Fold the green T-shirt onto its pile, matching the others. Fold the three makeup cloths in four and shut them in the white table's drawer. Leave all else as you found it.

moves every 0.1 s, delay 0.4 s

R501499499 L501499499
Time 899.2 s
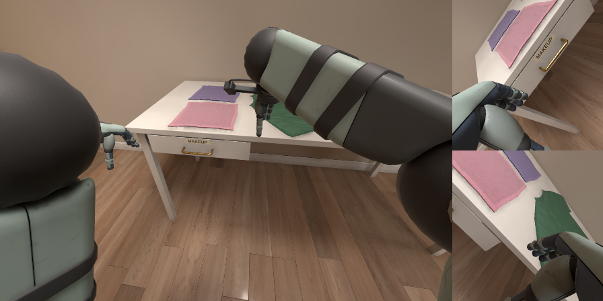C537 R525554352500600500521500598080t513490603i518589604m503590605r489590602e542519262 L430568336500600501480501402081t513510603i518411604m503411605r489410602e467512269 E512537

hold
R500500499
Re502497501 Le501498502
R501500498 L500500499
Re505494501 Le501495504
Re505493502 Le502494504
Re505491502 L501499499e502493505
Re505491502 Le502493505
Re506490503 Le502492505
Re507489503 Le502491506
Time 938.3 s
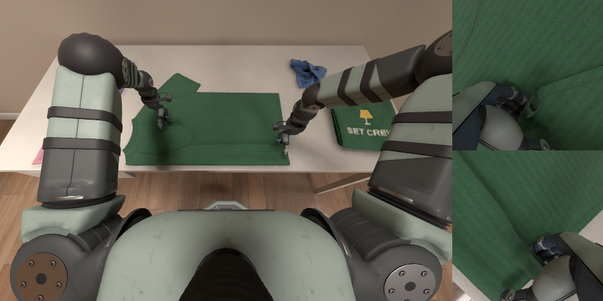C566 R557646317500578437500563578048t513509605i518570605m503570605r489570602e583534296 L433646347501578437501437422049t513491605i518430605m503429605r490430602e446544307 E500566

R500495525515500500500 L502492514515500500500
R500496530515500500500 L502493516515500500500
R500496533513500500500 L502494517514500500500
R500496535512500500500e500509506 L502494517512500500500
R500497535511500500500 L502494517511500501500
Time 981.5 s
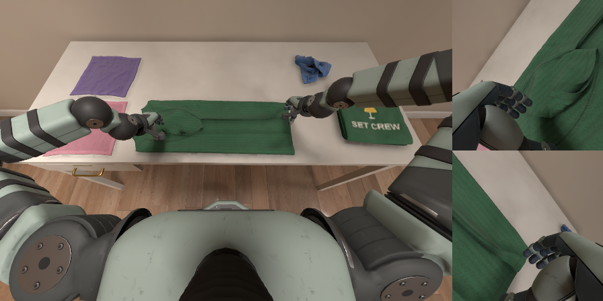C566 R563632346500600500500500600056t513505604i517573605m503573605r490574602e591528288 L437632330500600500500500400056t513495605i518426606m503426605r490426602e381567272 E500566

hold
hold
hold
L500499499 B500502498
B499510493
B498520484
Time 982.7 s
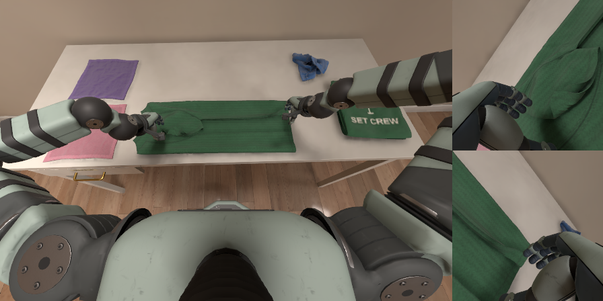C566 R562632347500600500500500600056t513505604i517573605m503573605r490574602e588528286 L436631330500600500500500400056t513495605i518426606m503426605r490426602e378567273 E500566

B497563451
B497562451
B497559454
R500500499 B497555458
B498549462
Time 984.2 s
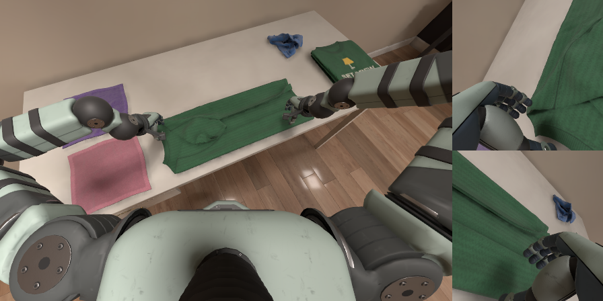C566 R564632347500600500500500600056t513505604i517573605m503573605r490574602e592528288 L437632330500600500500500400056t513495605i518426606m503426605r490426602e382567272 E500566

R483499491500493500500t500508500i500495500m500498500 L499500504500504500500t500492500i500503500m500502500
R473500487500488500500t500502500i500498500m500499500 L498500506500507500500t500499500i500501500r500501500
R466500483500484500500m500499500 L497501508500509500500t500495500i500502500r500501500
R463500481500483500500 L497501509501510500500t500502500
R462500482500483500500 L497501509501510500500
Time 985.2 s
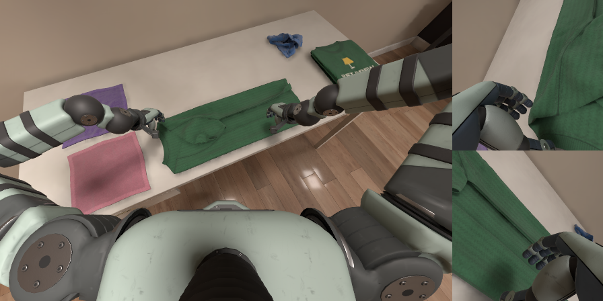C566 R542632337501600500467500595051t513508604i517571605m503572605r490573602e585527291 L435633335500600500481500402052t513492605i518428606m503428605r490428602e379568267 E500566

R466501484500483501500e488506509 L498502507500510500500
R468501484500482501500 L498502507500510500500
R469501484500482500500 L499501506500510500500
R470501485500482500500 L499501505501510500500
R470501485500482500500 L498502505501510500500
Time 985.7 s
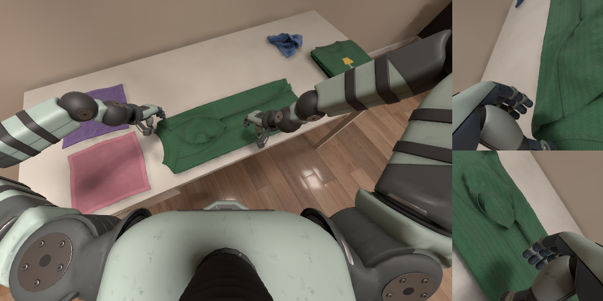C566 R522633328501600500438500578051t513507604i517571605m503572605r490573602e577528296 L433634340500600500463500407052t513493605i518428606m503428605r490428602e379569267 E500566

R471501485500483500500 L498503504500510500500
R472501486500483501500 L499503504500510500500
R472501487500483501500 L500502503500510500500
R471502486500482500500 L500502503500510500500
R467503484500482500500 L499503504500509500500
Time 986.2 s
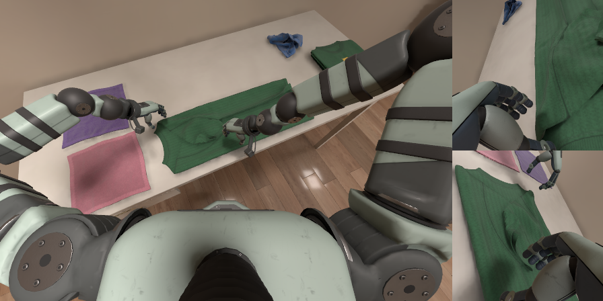C566 R505633320501600500415501553051t513507604i517571605m503572605r490573602e567529300 L432635344500600500445500416052t513493605i518428606m503428605r490428602e380569269 E500566

R464504483500483501500 L499504504500509500500
R464505483500483501500 L499505503500510500500
R465506483500483500500 L499505503500510500500
R467507484500483500500 L500505502500509500500
R468507484500482501500 L500505502500509500500
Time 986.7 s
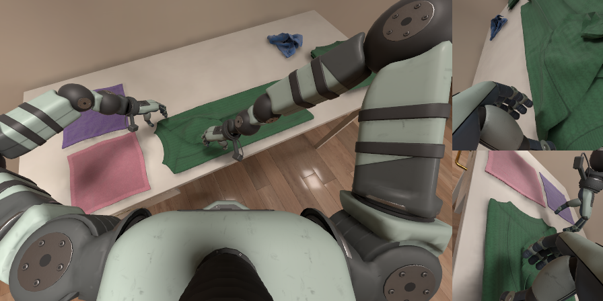C566 R487635312501600500402501522051t513507604i517571605m503572605r490573602e554533303 L431637346500600500431500428052t513493605i518428606m503428605r490428602e382569272 E500566

R470508485500482501500 L500506502500510500500
R471509486500483500500e473517501 L500506501500510500500
R473510487501483500500e474519500 L500506501500510500500e507505510
R476510489501483500500e478522501 L500506500500509500500
R482508492500486500500e484519501 L500505500500507500500
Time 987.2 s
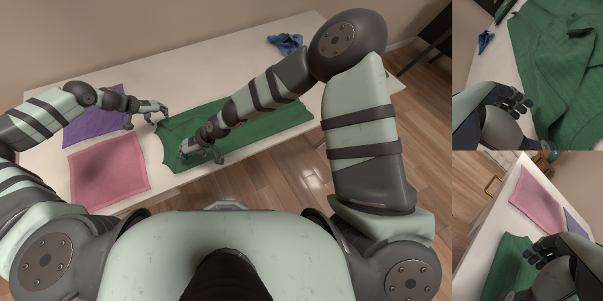C566 R468639304500600500401500488051t513507604i517571605m503572605r490573602e538539304 L430641348500600500419500442052t513493605i518428606m503428605r490428602e385570276 E500566

R488506494500491501500e490515501 L501503499500505500500
R495503496500495501500 L501501499500503500500
hold
R501499499
hold
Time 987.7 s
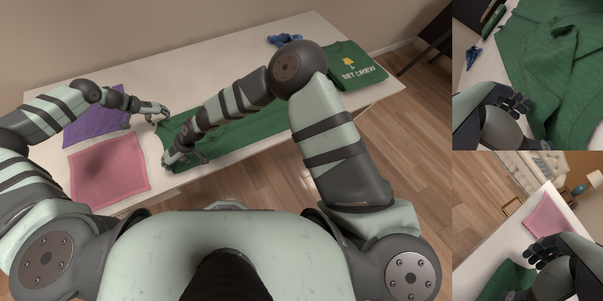C566 R455645298501600500408501460051t513507604i517571605m503572605r490573602e528549304 L430645349500600500410500456052t513493605i518428606m503428605r490428602e387571280 E500566

hold
L501499499
hold
L502499499
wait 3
R501501500 L501501499
R501503500e502508503 L501503499
R501506499e502512504 L501505499
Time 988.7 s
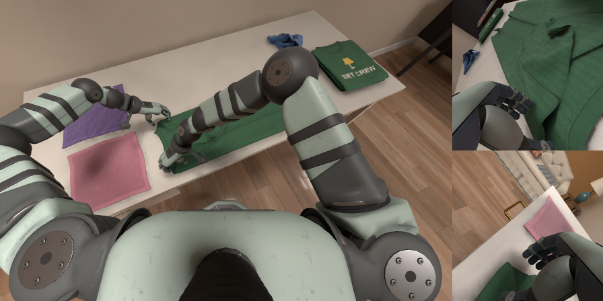C566 R454645298500600500410500457051t513507604i517571605m503572605r490573602e527549304 L430645349501600500409500458052t513493605i518428606m503428605r490428602e387571281 E500566

R502509499e503513504 L502507499
R502510499 L502508498
R501509499 L501509498
R501509499 L501509498
R501509499e500511502 L501508498
R501508499e502513503 L501506498
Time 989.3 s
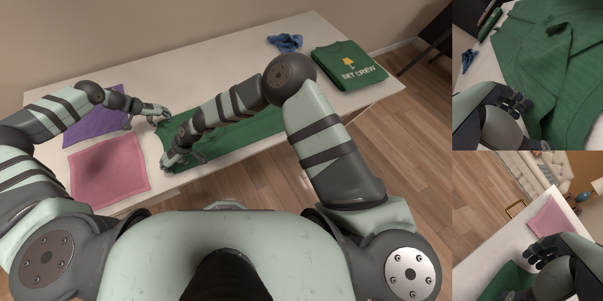C566 R454649298500600500409500457051t513507604i517571605m503572605r490573602e528554306 L430648349501600500409500458052t513493605i518429606m503428605r490428602e388573281 E500566

R501505499e504511503 L501504499
Re501506501 L501503499
hold
R501502500 Li500499500
Lm501499501
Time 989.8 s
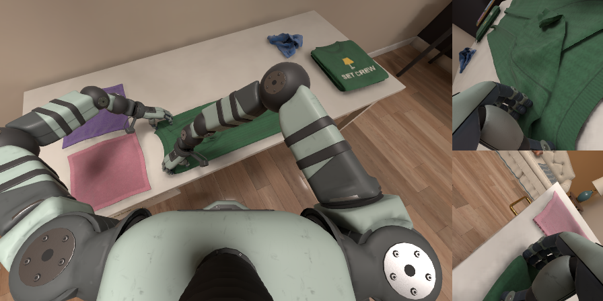C566 R454653298500600500410500457052t513507604i517571605m503572605r490573602e529559307 L431652349501600500409501458052t513493605i518429605m503428605r490428602e388574282 E500566

Rt500502500i500497500m500498500r500498500 Lt500499500i500501500m501501501r500502500
Rt500506500i500494500m500495500r500495500 Lt500496500i500505500m500505501r500505500
Lm500505500
Ri500495500m500495500r500495500 Lt500496500i500505500m500505500r500505500
Rt500506500i500495500m500495500r500495500 Lt500496500i500505500m500505500r500505500
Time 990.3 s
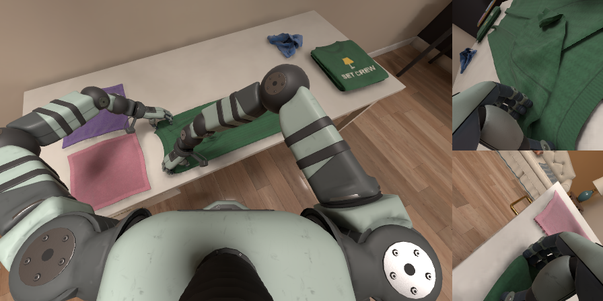C566 R454653298500600500410500457052t513507604i517571605m503572605r490572602e529559307 L431652349501600500409501458051t513493605i518429605m503429605r490428602e388574282 E500566

Ri500495500m500495500r500495500 Lt500496500i500505500m500505500r500505500
Rm500495500r500495500 Lt500496500i500505500m500505500r500505500
Rt500506500i500496500m500495500r500495500 Lt500496500i500505500m500505500r500505500
Ri500496500m500495500r500496500 Lt500496500i500505500m500505500r500505500
Rt500506500m500495500r500496500 Lt500496500i500505500m500505500r500505500
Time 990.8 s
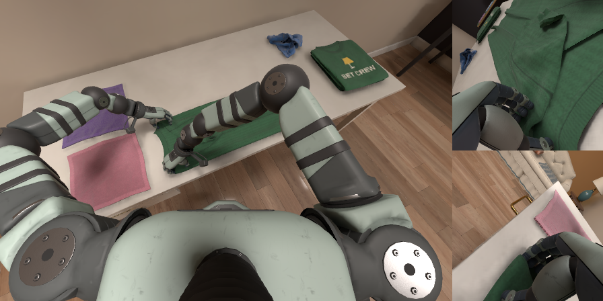C566 R454653298501600500410501457041t512509604i517562605m503564605r490564602e528559307 L431652349501600501409502458041t513487605i518434605m503434605r490435602e388574282 E500566

Ri500496500m500495500r500496500 Lt500495500i500506500m500505500r500505500
Rt500506500i500496500m500495500r500496500 Lt500495500i500506500m500505500r500505500
Rt500506500m500495500r500496500 Lt500495500i500506500m500505500r500505500
Ri500496500m500495500r500496500 Lt500495500i500506500m500505500r500505500
Rt501506500i500496500m500495500r500496500 Lt500495500i500507500m500505500r500505500
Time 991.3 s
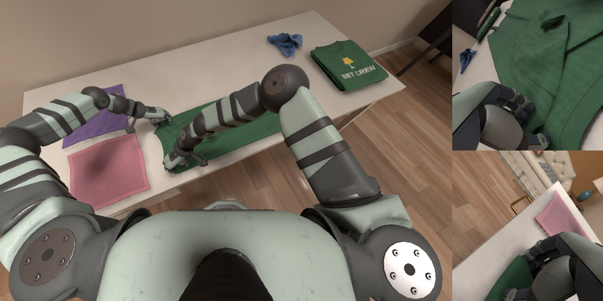C566 R454653298501600500410501457032t512512604i517557605m503557605r490558602e528559307 L431652349501600501409502458030t513482605i518439606m503440605r490442602e388574282 E500566

Rt501507500i500496500m500495500r500496500 Lt500495500i500507500m500505500r500505500
Ri500496500m500494500r500496500 Lt499495500i500508500m500506500r500505500
Rt500507500i500496500m500494500r500496500 Lt499494500i500509499m500506500r500506500
Rt500508500i500496500m500494500r500496500 Lt500494500i500509499m500506500r500506500
R501502499i500495500m500494499r500496500 Lt500494500i500504499m500506500r500506500
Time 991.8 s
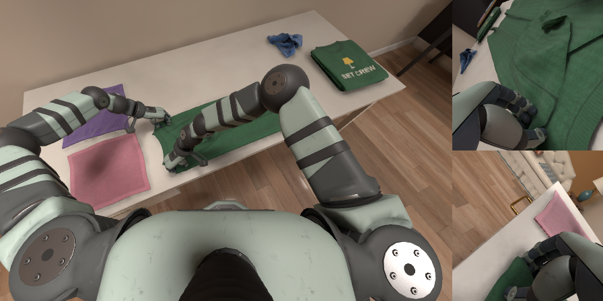C566 R454653298500600500410501457023t512514605i517551605m503549606r490552602e528559307 L431652349501600500409501458017t513475605i518445606m503446606r490449602e388574282 E500566

Rt500503499i500495500m500494499r500496500 Lt500493500m500506500r500506500
Ri500495500m500495499r500495500 Lt500493499m500506499r500506499
Ri500495499r500495500 Lt500491499m500507499
Ri500495499m500498500r500495500 Lt501491498i500505499m501503499r500501499
Rt501509499i500497499r500495500 Lt502484494i499510497m501505497
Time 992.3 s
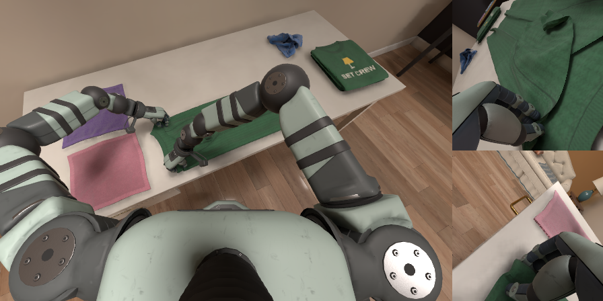C566 R454653298500600500410501457012t512518605i517545605m503541605r490546602e528559307 L431652350501600500409501458004t512469606i518452606m503453606r490457603e388574282 E500566

Rt502517497i500494497m501497498 Lt503474490i499515495m501510496r500501500
Rt503525494i499489495m501494497 Lt503473488i499515494m501511495
Rt503525492i499490495m501493496 Lt503473489
Rt503524493m500493497
Rt502525492i499491495 Li494512495
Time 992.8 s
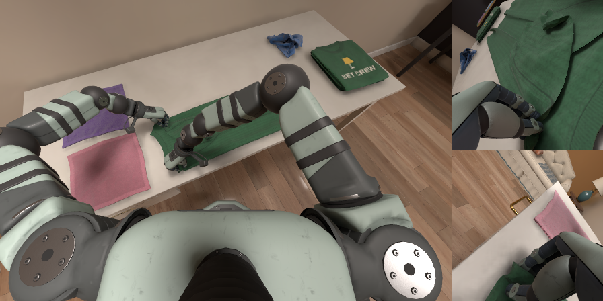C566 R454653298500600500410500457006t512520604i517539604m503538605r490539602e528559307 L431652349501600500409501458000t512465606i518454606m503454606r490461602e388574282 E500566

hold
hold
Ri500488494 Li498514494
Li500515494
hold
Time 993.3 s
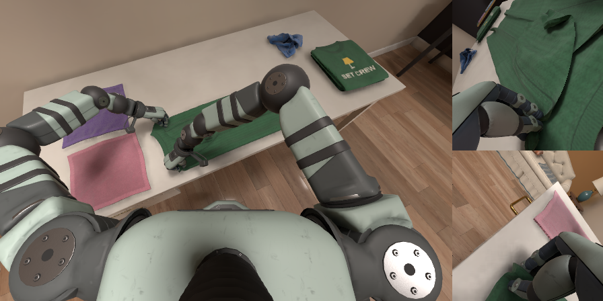C566 R454653298500600500410500457002t512524604i516539604m504538606r490538602e529559307 L431652350501600500409501458000t511464605i518455606m504455606r490462602e388574282 E500566

hold
hold
hold
hold
hold
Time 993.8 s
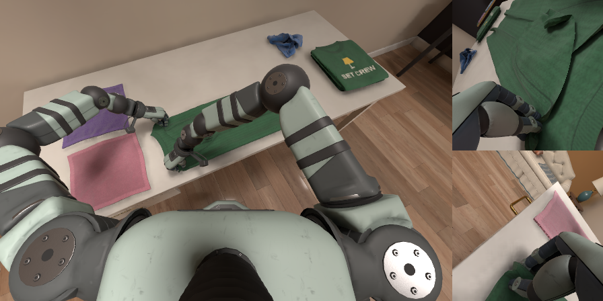C566 R454653298500600500410500457002t513524604i517539604m505539606r490538602e529559307 L431652350501600500409501458000t512464605i519455606m504455606r490462602e388574282 E500566

L499502497500500500500t503477490i497512495m500508496r500498501
L499500497t501495498i498498500m499495500r498485503
L499499498500500499500t501521501i499478501m499480500r498471502
L499498499t502531500i500470499m500470499r498465500
L500496499501500499500t502532499i499471498m500472498r500475498
L501495499501500499500t500521498i499477496m500478497r502487498
L500495499i499491498m500492499r502494499
L500496499500500499500i500499500m500500501
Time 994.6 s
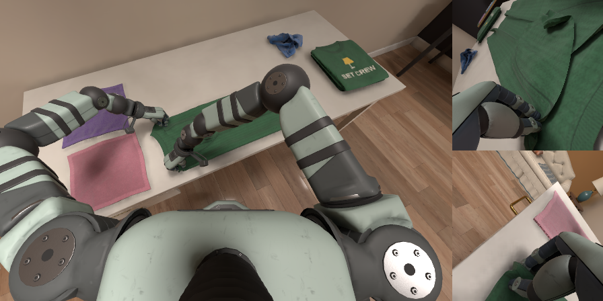C566 R454653298500600500410500457002t513524604i517539604m505538606r490538602e529559307 L430651349502600501409502458013t512471606i518445607m503445606r488443605e388574281 E500566

L499496499501500499500i501504501
L498497499501500499500
L498497499
L498497498500500499500
L498497498
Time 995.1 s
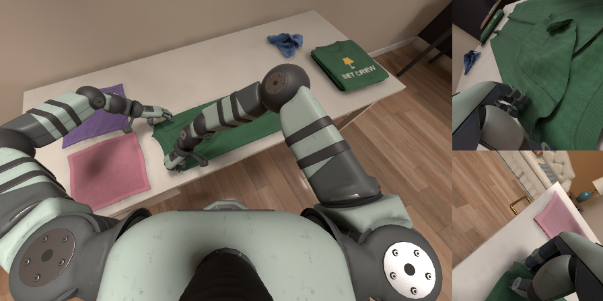C566 R454653298500600500410500457002t513524604i517539604m505539606r490538602e529559307 L430650349504600502410504458064t513498605i517421604m503421605r489423603e387573280 E500566

L498497498
L497497498
L498497498501500499500
L498497499
L498498499
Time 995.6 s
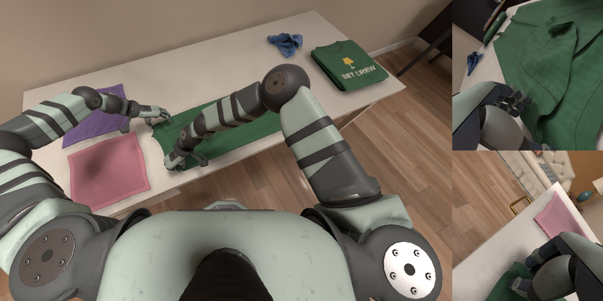C566 R454653298500600500410500457002t513524604i517539604m505538606r490538602e529559307 L428648349506600502410506458063t512498604i518423605m503423606r489423603e386573279 E500566

L498498499
hold
hold
hold
L501502499
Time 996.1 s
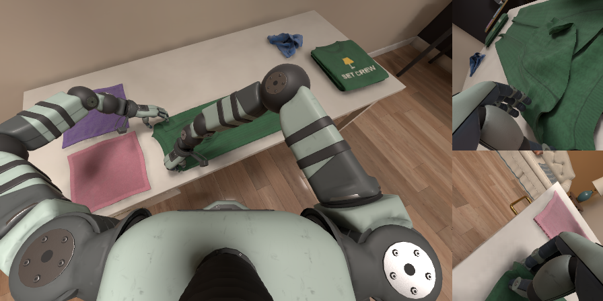C566 R454653298500600500410500457002t513524604i517539604m505538606r490538602e529559307 L427647348507600503410507458063t512498604i518423605m503423606r489423603e385573277 E500566

L501504499
L501506498
L501507498
L501508499499500501500
L501508499
L501507499
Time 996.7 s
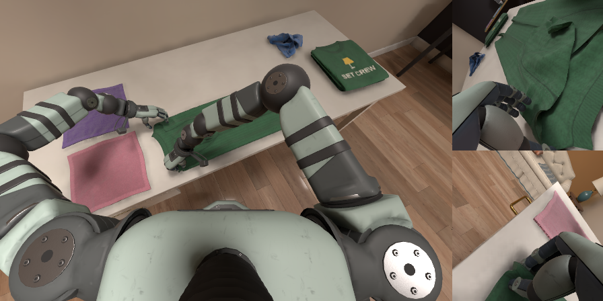C566 R454653298500600500410500457002t513524604i517539604m505539606r490538602e529559307 L427648348506600503410507458063t512498604i518423605m503423606r489423603e385573278 E500566

L501505499
hold
L500502498500500501500i499500500
hold
Lm500501499
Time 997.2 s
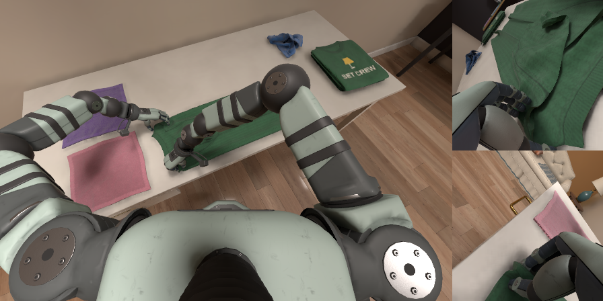C566 R454653298500600500410500457002t513524604i517539604m505539606r490538602e529559307 L427652348506600502410506458063t512498604i518423605m503423606r489423603e386575279 E500566

Li500500501
hold
L501502499t500498500i500503500m500502500
Lt500495500m500505501r500504500
Li500503500
Lt500495500i500505500m500505500
Lt500495500i500506500m500505500r500504500
Lt500495500i500505500m500505500r500504500
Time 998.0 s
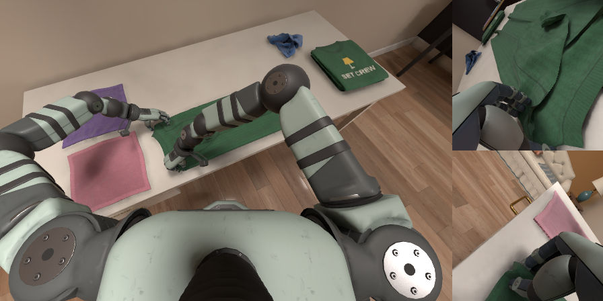C566 R454653298500600500410500457002t512524604i517539604m505539606r490538602e529559307 L427652348505600503410506458061t512498604i518424605m503424605r489423603e386575279 E500566

Lt500495500i500505500m500505500r500504500
Lt500495500i500505500m500505500r500504500
Lt500495500i500505500m500505500r500505500
Lt500495500i500505500m500505500r500505500
Lt500496500i500505500m500505500r500505500
Lt500496500i500505500m500505500r500505500
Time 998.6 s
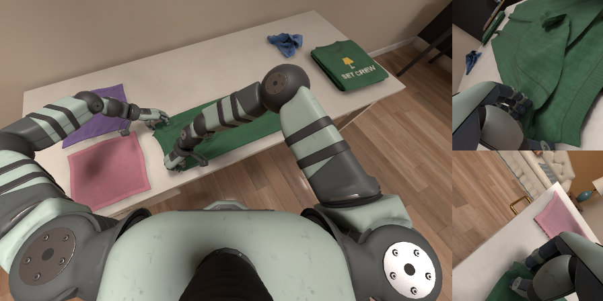C566 R454653298500600500410500457002t513524604i517540604m505539606r490538602e529559307 L427652348506600503410506458050t512492604i518429605m503429605r489430603e386575279 E500566

Lt500496500i500505500m500505500r500506499
Lt500496500i500505500m500505500r500506499
Lt500496500i500505500m500505500r500506500
Lt500496500i500505500m500505500r500505500
Lt500496500i500505500m500505500r500505500
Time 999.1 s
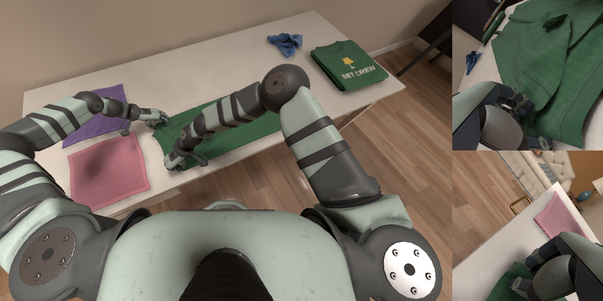C566 R454653298500600500410500457002t513524604i517540604m505539606r490538602e529559307 L427652348506600503410507458041t513486604i518433605m503434605r489436603e386575279 E500566

Lt500496500i500505500m500506500r500505500
Lt500495500i500506500r500505500
Lt500495500i500506500m500506500r500505500
Lt500495500i500506500m500506500r500505500
Lt499495499i500507499m500507499r500505500
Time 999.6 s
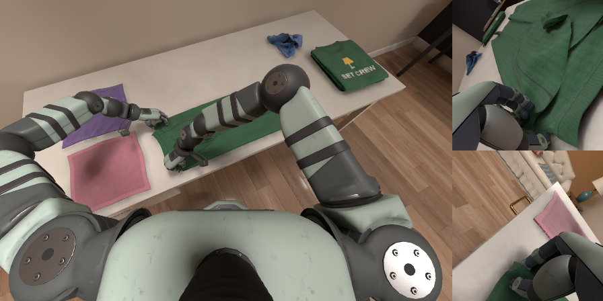C566 R454653298500600500410500457002t512524604i517540604m505539606r490538602e529559307 L427652348506600503410507458033t513482605i518436606m503438606r489444602e386575279 E500566

Lt499495499i500508499m500507499r500505500
Lt499495499m500507499r500506500
Lt499496500i500506500m500506500r500506500
Li500501500m500506500r500506500
Lt499495500m500507499r500506499
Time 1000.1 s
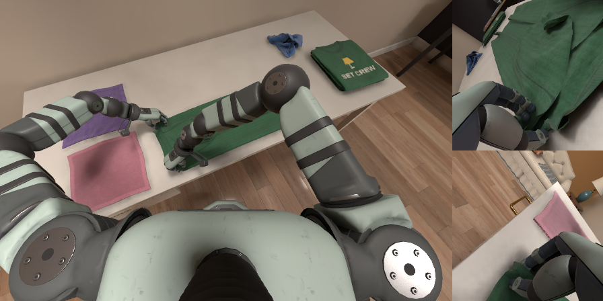C566 R454653298500600500410500457002t512524604i517540604m505539606r490538602e529559307 L427652348506600503410507458023t513477605i518440606m503443606r489452602e386575279 E500566

Lt500494500m500502499
Lt500493500
Lt499492499
Lt499494499i500502499r500499500
L499504498t500489496i500507498m500505498r501492500
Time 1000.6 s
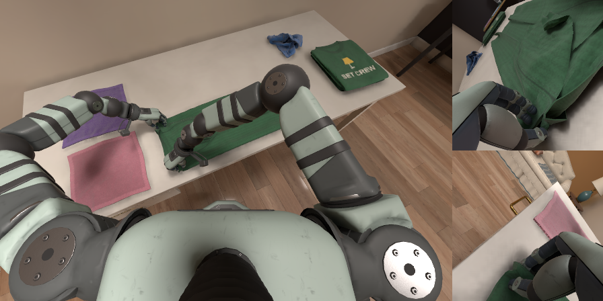C566 R454653298500600500410500457002t512524604i517540604m505539606r490538602e529559308 L427652348506600503409507458017t513475605i518443606m503448606r489460602e386575279 E500566

Lt501482493i499512497m501508497
Lt502477490i499514496m501509497
hold
Lt501485493
hold
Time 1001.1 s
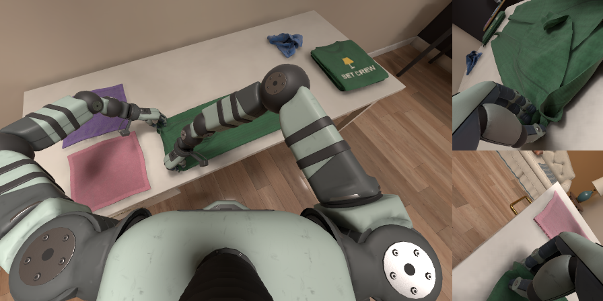C566 R454653298500600500410500457002t513524604i517540604m505539606r490538602e529559307 L427652348506600503410506458011t514469605i518444605m503447605r489457602e386575279 E500566

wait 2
R502496499 L500497498499500502500
R503489499 L501490499498500503500
R504481500 L504480501498500503500
R506474501 L508472502499500503500t500487494
R508471502500500501500 L510469502499500503500
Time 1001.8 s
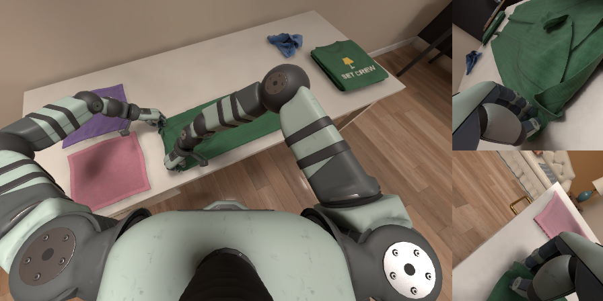C566 R454652298500600500410500457002t513525604i517540605m505539606r490538602e529558307 L427652348505600503409505458001t515462602i517448604m504450605r490453602e386574279 E500566

R509471502499500502500 L510470502499500503500e503490506
R510472503499500502500 L511472504499500503500e505491508
R512473505499500502500 L512474505498500503500e509490511
R514473505498500503500 L513473506498500503500
R515473505498500503500 L514473505499500503500
